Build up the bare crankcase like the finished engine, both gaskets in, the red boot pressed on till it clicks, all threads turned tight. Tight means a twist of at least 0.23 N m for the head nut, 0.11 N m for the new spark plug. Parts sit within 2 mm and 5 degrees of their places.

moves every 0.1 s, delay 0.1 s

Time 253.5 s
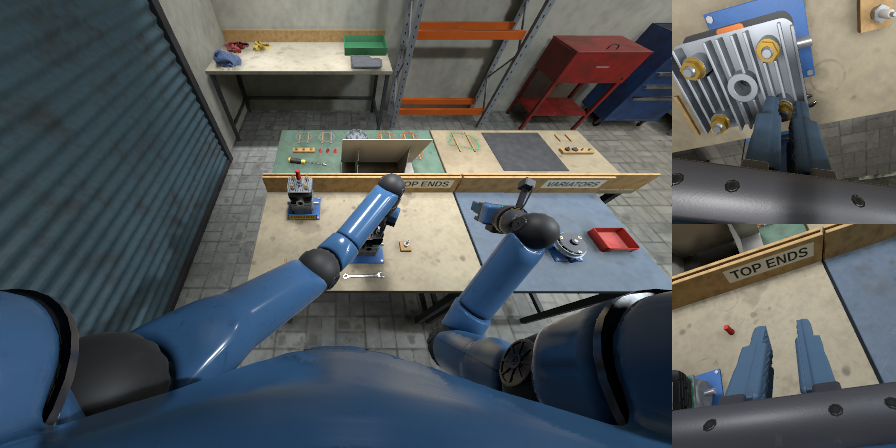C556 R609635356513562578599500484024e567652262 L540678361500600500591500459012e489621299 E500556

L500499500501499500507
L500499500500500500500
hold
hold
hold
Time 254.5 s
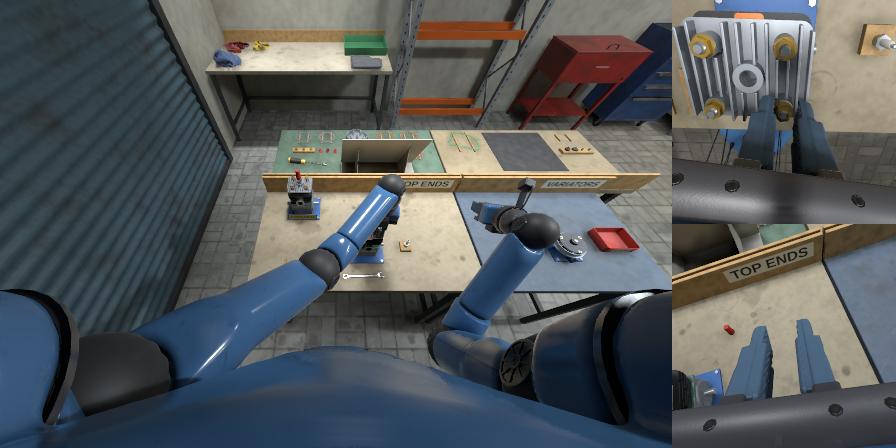C556 R609635356513562578599500484024e566652262 L540678361500600500600500494019e489621299 E500556

L499500500500443500500
L499500500500443500500
L500500499500443500500
L500500499500443500500
L500499500500443500500
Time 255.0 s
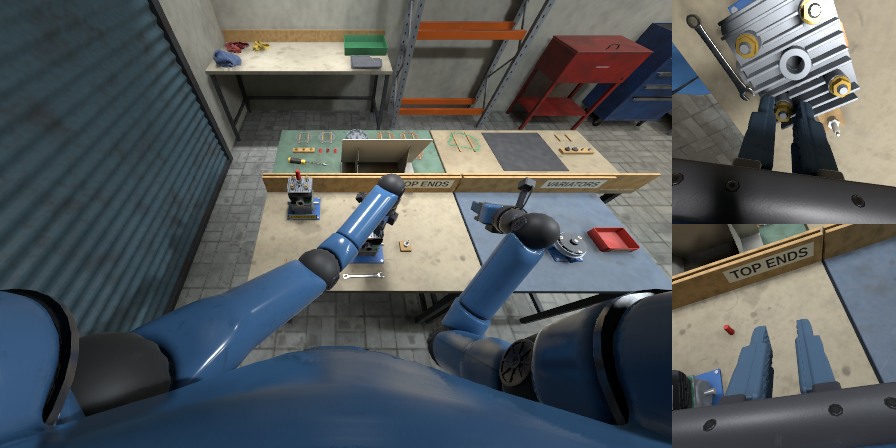C556 R609635356513562578599500484024e566652262 L540678361500600500551500586019e489622299 E500556

L500499500500443500500
L500500500500443500500
L500500500500443500500
L500499500500443500500
L500499500500443500500
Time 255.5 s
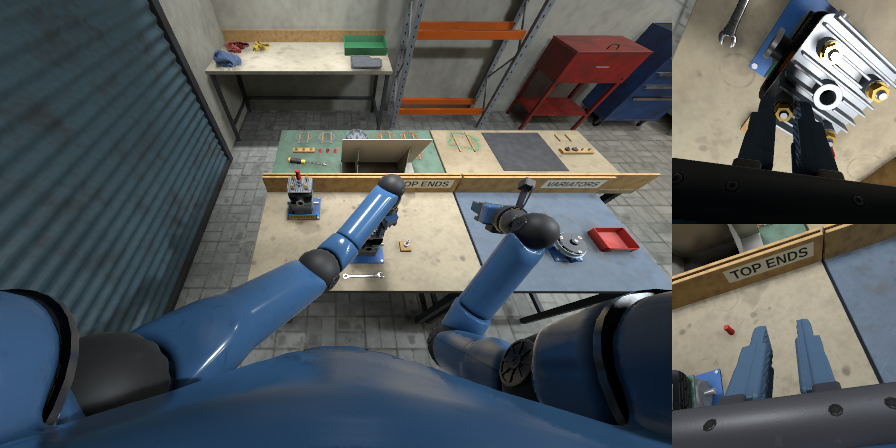C556 R609635356513562578599500484024e566652262 L540678361500600500448500585019e489621299 E500556

L500500499500443500500
L500500499500443500500
L500500500500443500500
L500499500500443500500
L499499500500442500500
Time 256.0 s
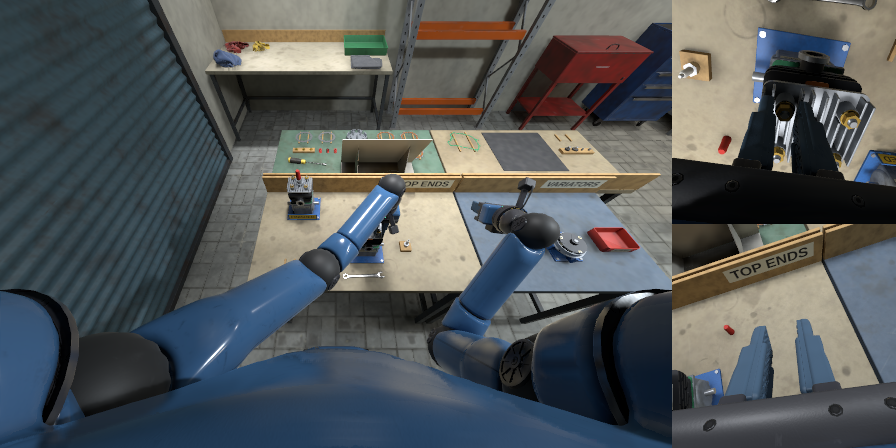C556 R609635356513562578599500484024e567652262 L540678361500600500400500493019e490621299 E500556

L499500500500442500500
L500500500500443500500
L500500500500443500500
L500500499500443500500
L500500499501447500490
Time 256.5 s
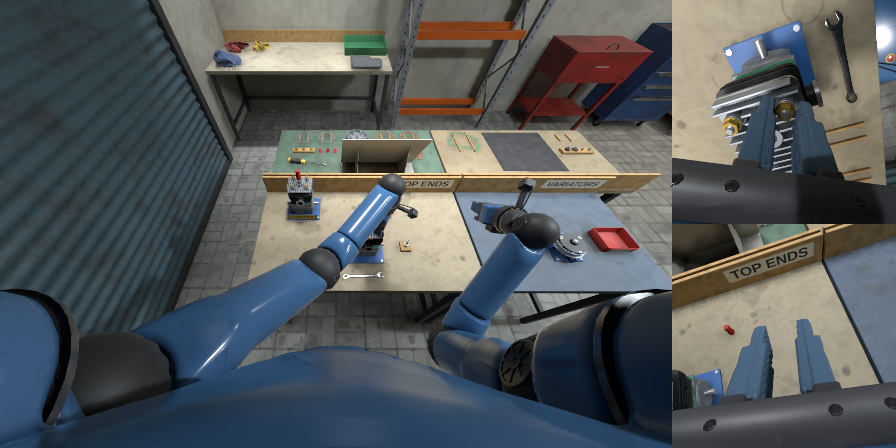C556 R609635356513562578599500484024e567652262 L540678361500600500460499408019e490621299 E500556

L500499500501467500500
hold
hold
hold
L500500500
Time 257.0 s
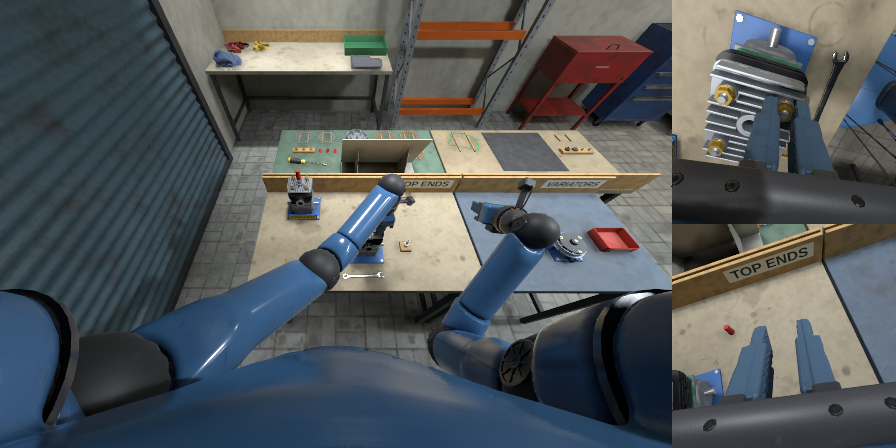C556 R609635356513562578599500484024e567652262 L540678361500600500510500401013e489621299 E500556

L500500500500504500500
L500500500500524500497
L500500500500546500497
L500500500500555500497
L500500500500557500497
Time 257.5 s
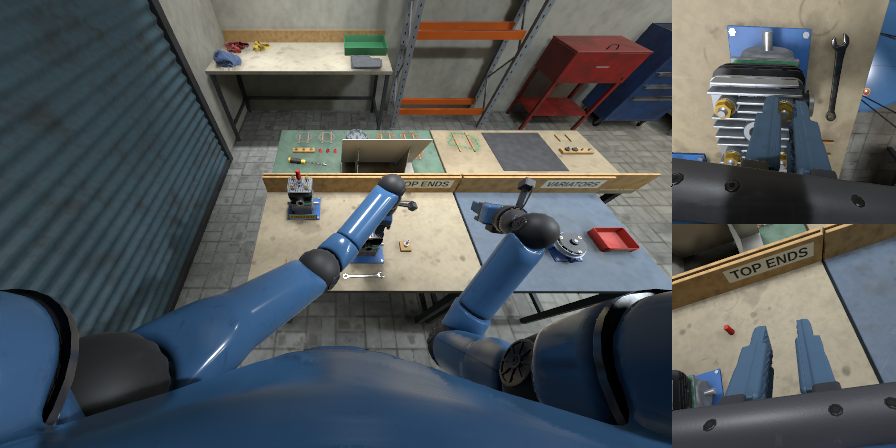C556 R609635356513562578599500484024e567652262 L540678361500600500474500403012e489621299 E500556

L500500500500557500497
L500500500500557500505
L500500500500557500500
L500500500500557500500
L500500500500557500500
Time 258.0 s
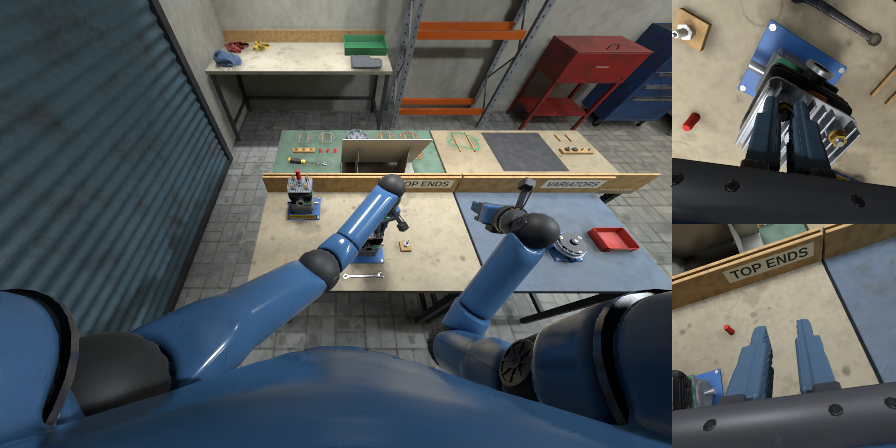C556 R609635356513562578599500484024e567652262 L540678361500600500402500478012e489622299 E500556

L500500500500557500500
L500500500500557500500
L500500500500557500500
L500500500500557500500
L500500500500557500500
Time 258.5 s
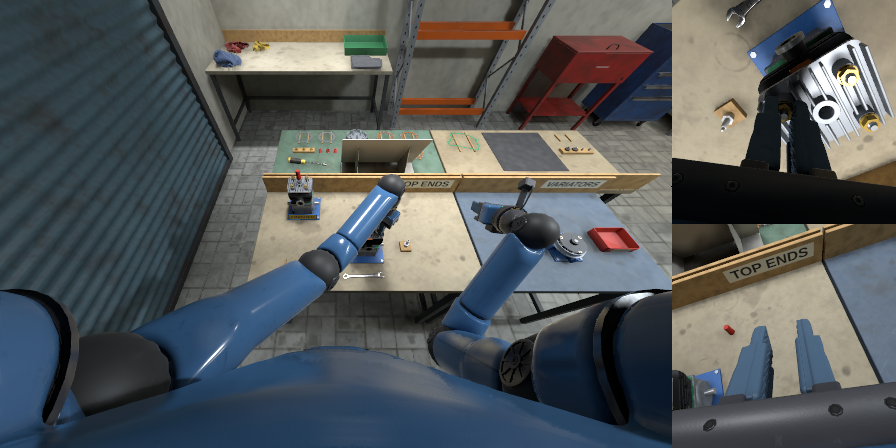C556 R609635356513562578599500484024e567652262 L540678361500600500435500576012e489622299 E500556

L500500500500557500500
L501500500500557500500
L501500500500557500500
L501500500500557500500
L500500500500557500500
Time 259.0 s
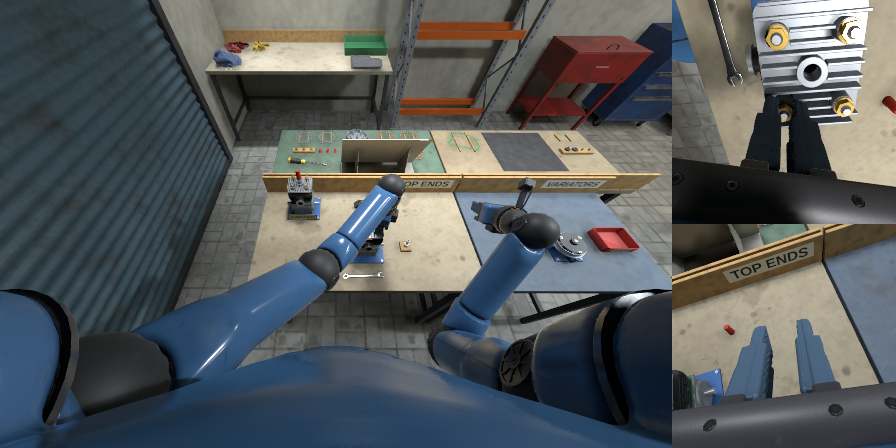C556 R609635356513562578599500484024e567652262 L540678361500600500538500593012e489622299 E500556

L500500500500557500500
L500500500500557500500
L500500500500557500500
L500500500500557500500
L500500500500554500510
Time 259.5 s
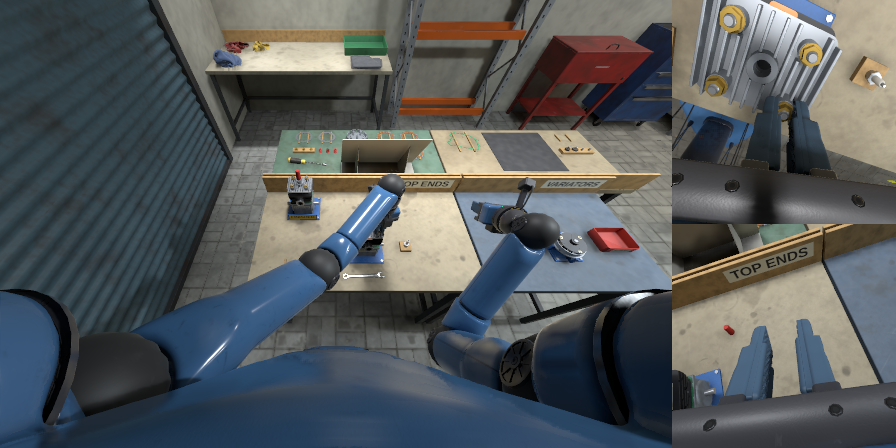C556 R609635356513562578599500484024e567652262 L539678361500600500600500510012e489621299 E500556

L500500500500533500507
L500500500500511500500
hold
hold
hold
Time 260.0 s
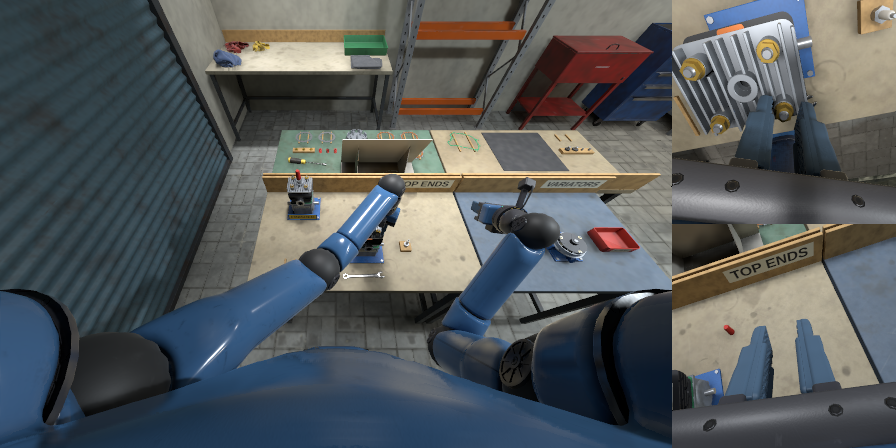C556 R609635356513562578599500484024e566652262 L540678361500600500591500459022e489621299 E500556

L500500499500496500500
L500500499500476500500
L500500500500454500500
L500499500500445500500
L500499500500443500500
